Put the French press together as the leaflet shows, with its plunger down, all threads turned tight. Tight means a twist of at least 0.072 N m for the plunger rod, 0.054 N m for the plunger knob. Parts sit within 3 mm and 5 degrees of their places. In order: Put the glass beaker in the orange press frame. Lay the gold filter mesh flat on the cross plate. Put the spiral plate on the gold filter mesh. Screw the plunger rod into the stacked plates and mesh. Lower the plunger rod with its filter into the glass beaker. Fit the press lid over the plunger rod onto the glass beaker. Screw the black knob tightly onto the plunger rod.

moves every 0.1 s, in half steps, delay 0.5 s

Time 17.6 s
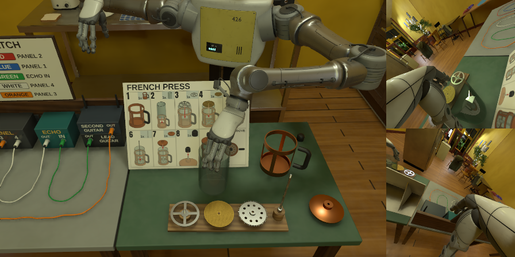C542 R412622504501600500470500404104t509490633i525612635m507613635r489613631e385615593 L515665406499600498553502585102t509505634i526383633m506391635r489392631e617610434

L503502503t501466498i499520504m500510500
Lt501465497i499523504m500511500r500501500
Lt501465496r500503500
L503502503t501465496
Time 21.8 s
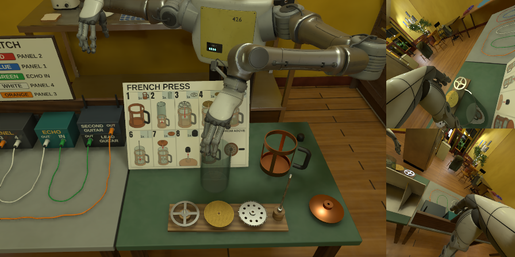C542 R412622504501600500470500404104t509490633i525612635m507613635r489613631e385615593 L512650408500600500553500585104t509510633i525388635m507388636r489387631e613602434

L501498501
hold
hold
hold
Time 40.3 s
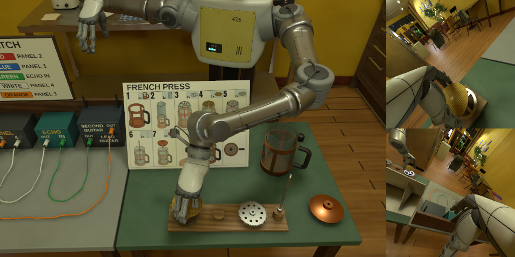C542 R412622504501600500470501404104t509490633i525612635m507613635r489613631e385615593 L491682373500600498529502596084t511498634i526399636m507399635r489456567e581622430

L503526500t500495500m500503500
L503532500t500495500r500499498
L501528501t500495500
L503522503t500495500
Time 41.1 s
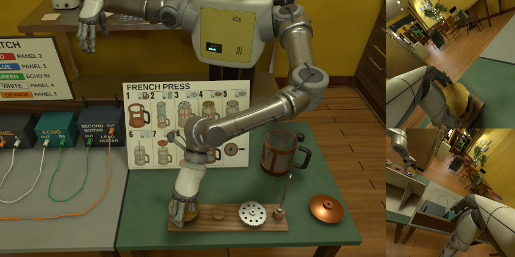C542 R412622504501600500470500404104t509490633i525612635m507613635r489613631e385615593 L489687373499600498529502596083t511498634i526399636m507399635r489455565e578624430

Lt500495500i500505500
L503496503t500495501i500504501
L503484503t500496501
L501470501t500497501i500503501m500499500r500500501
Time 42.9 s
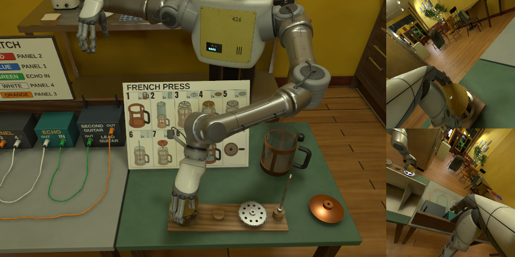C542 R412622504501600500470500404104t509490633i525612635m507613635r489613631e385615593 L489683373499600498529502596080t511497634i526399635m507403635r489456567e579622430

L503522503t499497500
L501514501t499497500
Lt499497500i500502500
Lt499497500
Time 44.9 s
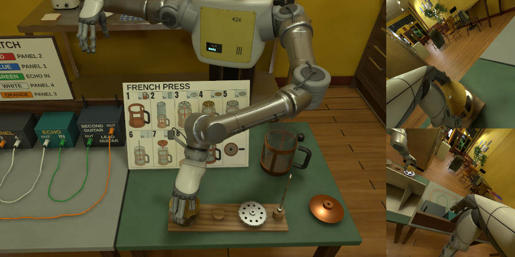C542 R412622504501600500470500404104t509490633i525612635m507613635r489613631e385615593 L490684373499600498529502596078t511496633i526400635m507403635r489456570e579623430

L503532500
L503528500
L503522500
L501514501
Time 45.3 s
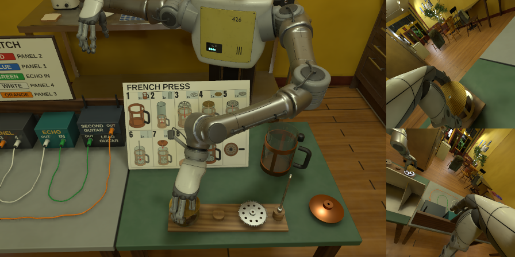C542 R412622504501600500470500404104t509490633i525612635m507613635r489613631e385615593 L490684373499600498529502596078t511496633i526400635m507403635r489456570e579623430

L503506503
hold
Lt499499500
hold
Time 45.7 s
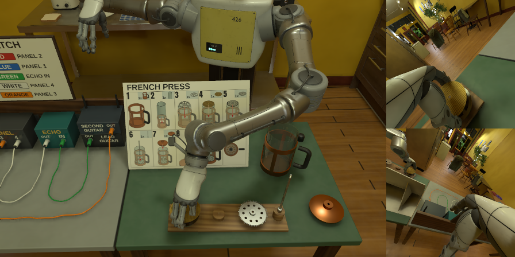C542 R412622504501600500470501404104t509490633i525612635m507613635r489613631e385615593 L490691373500600498529502596078t511496633i526400635m507403635r489456570e578627431

L501496501
L501484501
L501470501
L504464501
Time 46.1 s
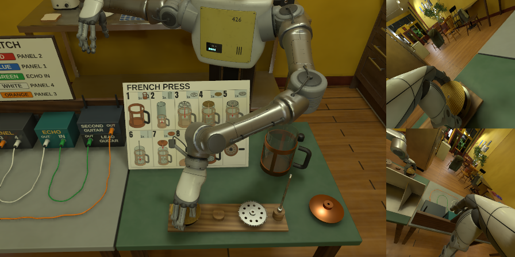C542 R412622504501600500470500404104t509490633i525612635m507613635r489613631e385615593 L490692373499600498529502596077t511496633i526401635m507403635r489456570e578627431

L503468503
L503480503
L501490501
hold
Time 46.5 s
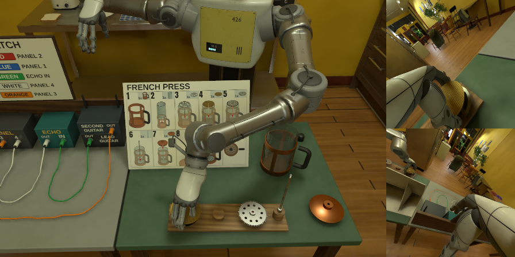C542 R412622504501600500470501404104t509490633i525612635m507613635r489613631e385615593 L490690373499600498529502596077t511496633i526401635m507403635r489456570e579626431

L501496501
hold
hold
hold
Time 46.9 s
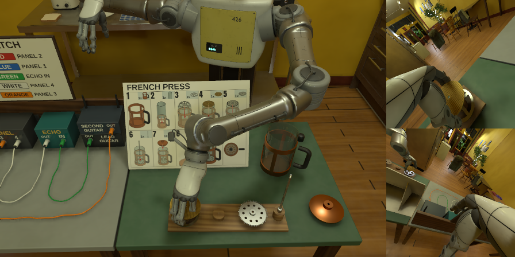C542 R412622504501600500470500404104t509490633i525612635m507613635r489613631e385615593 L490685373499600498529502596077t511496633i526401635m507403635r489456570e579623430

L506510502
L507524504
L506530505
L506528505
L504520504
L503512503
L501506501
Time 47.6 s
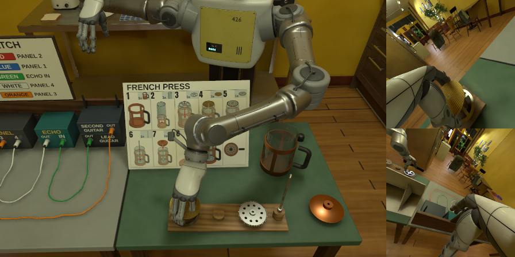C542 R412622504501600500470500404104t509490633i525612635m507613635r489613631e385615593 L490687373499600498529502596077t511496633i526401635m507403635r489456570e579624430

hold
Lt500498500i500501500m500501500
hold
hold
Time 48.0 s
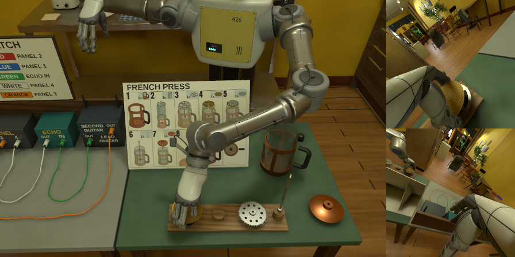C542 R412622504501600500470501404104t509490633i525612635m507613635r489613631e385615593 L491692374500600498529502596077t511496633i526401635m507403635r489456570e579626431

Lt500501501i500499501m500498500r500501501
Lt499506501i500494501m500493500
Lt498509500i500493500m500490500r500500501
Li500493500r500500501
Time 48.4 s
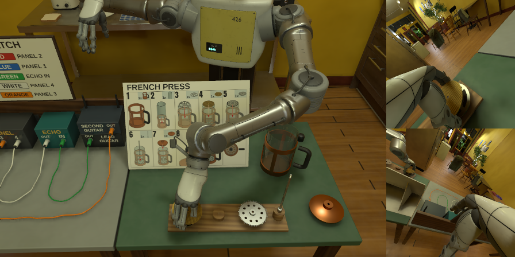C542 R412622504501600500470500404104t509490633i525612635m507613635r489613631e385615593 L491693373499600498529502596077t511495633i526402635m507403635r489456570e579627431

hold
L503492503t500502500i500498500m500498500
L503474503t499503500i500498500m500497500
L509454502500498500500
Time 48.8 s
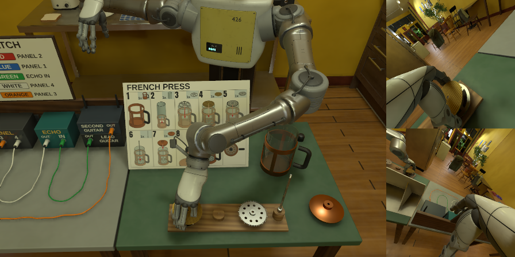C542 R412622504501600500470500404104t509490633i525612635m507613635r489613631e385615593 L491693373499600498529502596081t511497634i526399636m507401635r489457570e579627431

L537452501500494500500
L572464500500490500500e559488496
L594478500500486500500
L599484500500484500500
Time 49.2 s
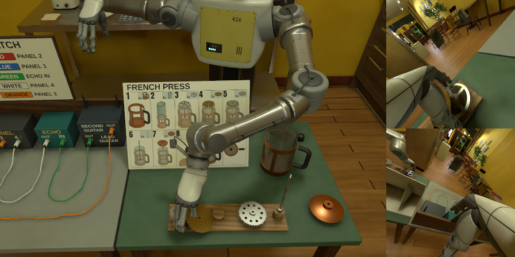C542 R412622504501600500470501404104t509490633i525612635m507613635r489613631e385615593 L491692374500600498529502596096t510505634i526392636m507393635r489457571e580626431

L599486500500484500500
L598488501500486500500
L592490502500486500500
L587490502500488500500
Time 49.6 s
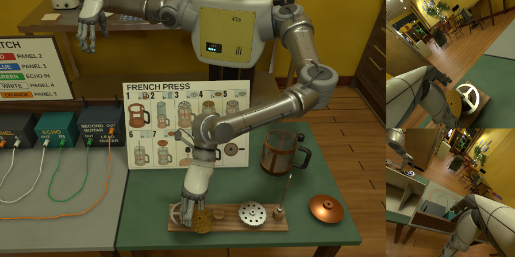C542 R412622504501600500470500404104t509490633i525612635m507613635r489613631e385615593 L500684374500600497524503597100t509507634i526390636m507391635r489457571e591622430

L577490501500490500500
L565492499501490499500
L551494500501492499500
L540494500500494500500
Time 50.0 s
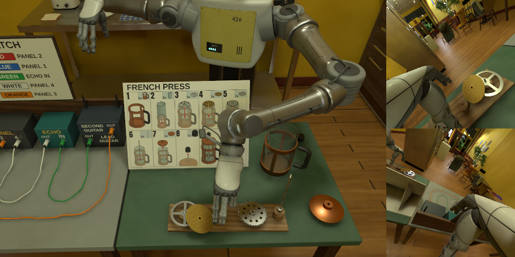C542 R412622504501600500470500404104t509490633i525612635m507613635r489613631e385616593 L518682373499600497515503599100t509507634i526390636m507391635r489457571e604620431

L526496501500496500500
L513496501
L504498501
hold
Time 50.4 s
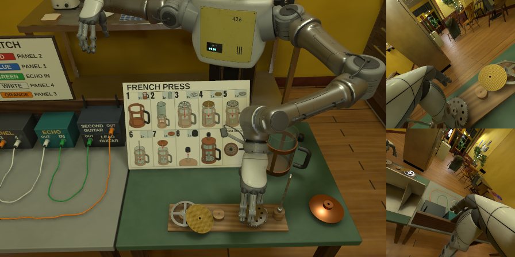C542 R412622504501600500470500404104t509490633i525612635m507613635r489613631e385616593 L534680373499600496506504600100t509507634i526390636m507391635r489457571e616617434

hold
L500520503
L502544504
L502558504
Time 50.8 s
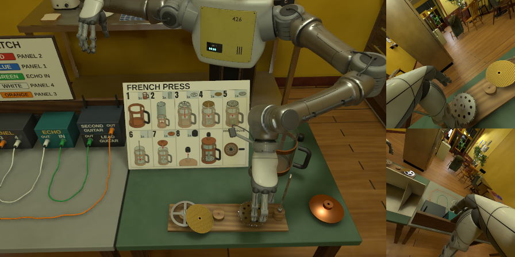C542 R412622504501600500470500404104t509490633i525612635m507613635r489613631e385616593 L539679373500600496503504600100t509507634i526390636m507391635r489457571e620616435

L501556501
L501546501
L503536503
L501518501
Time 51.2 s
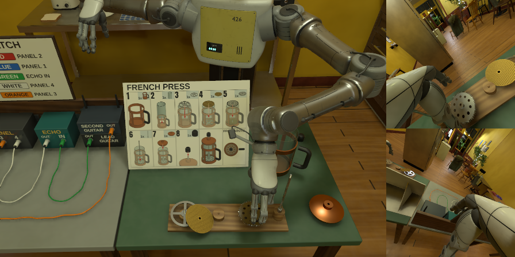C542 R412622504501600500470500404104t509490633i525612635m507613635r489613631e385616593 L539684373500600497503503600100t509507634i526390636m507391635r489457571e620618435

hold
hold
L503498503t500499500i500499500m500501500
Lt501495500i500502500m500505500
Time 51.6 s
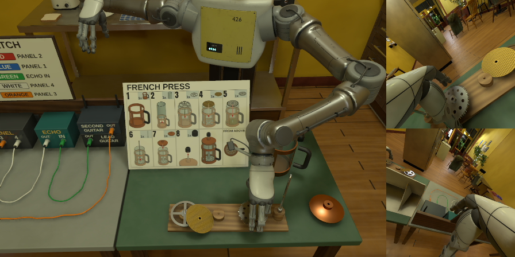C542 R412622504501600500470500404104t509490633i525612635m507613635r489613631e385616593 L539694373500600497503503600100t509507634i526390636m507391635r489457571e619624435

Lt501492500i500506500m500508500
Lt502490500i500508499m500510500
Lt501496500m500505500
Li500501499m500500499
Lt500496501i500496501m500502500r500500499
Lt500493501i500498501m500503500r500500497
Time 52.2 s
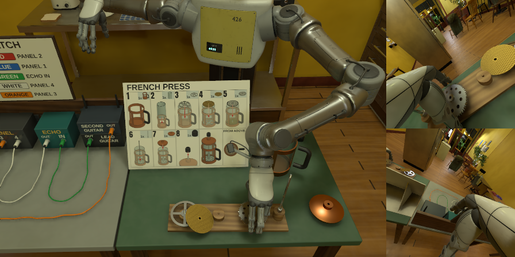C542 R412622504501600500470500404104t509490633i525612635m507613635r489613631e385616593 L539695373500600496503504600094t510504634i526393637m507394635r489457571e619624435

Lt500493500
Lt500494500m500505500r500500497
Lt500495500r500500497
Lt500495500i500501500r500500497
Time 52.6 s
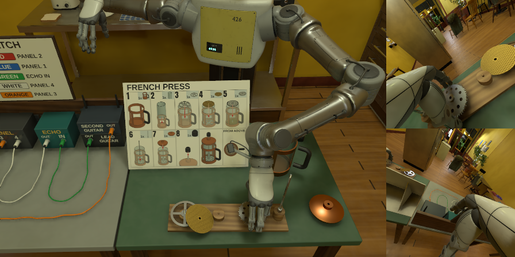C542 R412622504501600500470500404104t509490633i525612635m507613635r489613631e385616593 L539695373500600496503504600085t510499634i526399635m507398635r489457571e619624435

Lt500495500r500500497
Lt500496500m500504500
Lt500499500i500499500m500501500r500500501
Lt500500501m500499500
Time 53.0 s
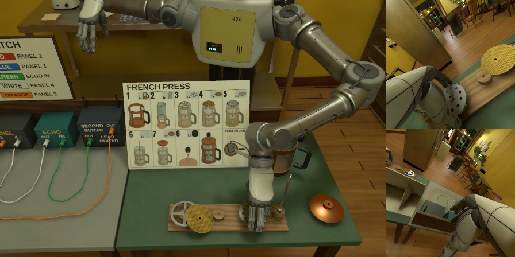C542 R412622504501600500470500404104t509490633i525612635m507613635r489613631e385616593 L539695373500600497503503600083t511497634i526397636m507398635r489457568e619624435

Lt500501500
Li500499500m500499500
Lt500501500i500498500m500499500
Lt500503500i500496500m500497500
Lt499508500i500495500m500493500r500500502
